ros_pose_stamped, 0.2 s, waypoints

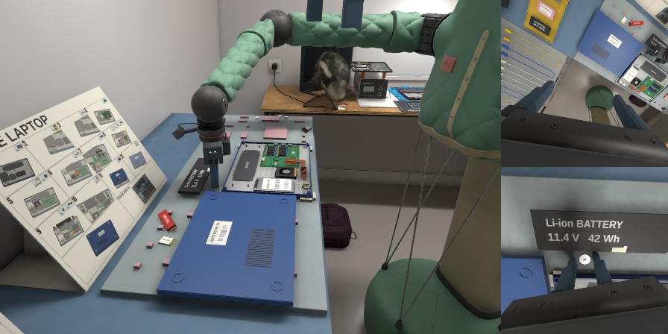R 876 77 25, 0 0 -100, -5 -100 0, 30. L 739 462 446, 0 0 -100, 0 -100 0, 110. Base. Camera 921 911 467, -15 -89 -44, -98 18 -1
right_pose: {position: {x: 0.8756, y: 0.0771, z: 0.0249}, orientation: {x: 1.000, y: -0.023, z: 0.001, w: 0.002}}
right_gripper: {position: 0.0300}
left_pose: {position: {x: 0.7394, y: 0.4619, z: 0.4457}, orientation: {x: -1.000, y: -0.001, z: 0.001, w: 0.000}}
left_gripper: {position: 0.1100}
base: {forward: 0.0000, left: 0.0000, turn_left: 0.000}

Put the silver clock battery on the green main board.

right_pose: {position: {x: 0.8765, y: 0.0771, z: 0.0251}, orientation: {x: 1.000, y: -0.023, z: 0.000, w: 0.002}}
right_gripper: {position: 0.0000}
left_pose: {position: {x: 0.7397, y: 0.4618, z: 0.4455}, orientation: {x: -1.000, y: -0.001, z: 0.001, w: 0.000}}
